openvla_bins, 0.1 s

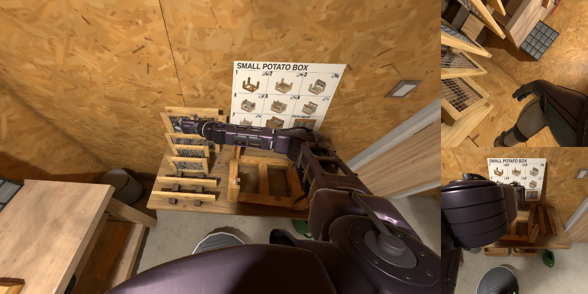R -146 -118 634, -35 -66 67, -92 38 -10, 72, tips 13 -4 104, 20 80 106, 5 83 105, -9 34 56, -18 32 50. Base. Head -11 54. Camera 752, 0 -58 -81

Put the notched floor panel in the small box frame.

128 130 140 117 133 139 165 128 131 128 128 124 128 128 124 128 128 128 128 128 128 128 128 128 128 128 128
